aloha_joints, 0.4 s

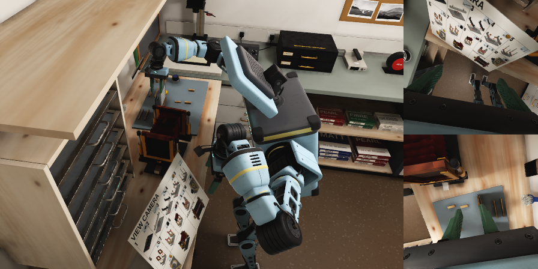R joints 130 51 -103 76 111 -91 -53, 551 -353 275, 5 19 -98, 98 -20 2, 34. L joints 143 69 -83 132 115 -104 67, 317 289 353, 26 0 -97, 0 -100 0, 110. Torso joints 480. Base. Camera 402 960 1175, -5 -73 -68, -100 4 3
[2.495, 1.196, -1.447, 2.308, 2.003, -1.817, 1.174, 1.00, 2.261, 0.883, -1.797, 1.320, 1.945, -1.593, -0.932, 0.31, 0.480, 0.000, 0.000, 0.000]

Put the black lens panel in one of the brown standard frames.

[2.495, 1.197, -1.447, 2.308, 2.003, -1.818, 1.174, 1.00, 2.157, 0.944, -1.795, 1.200, 1.932, -1.529, -1.146, 0.31, 0.480, 0.000, 0.000, 0.000]
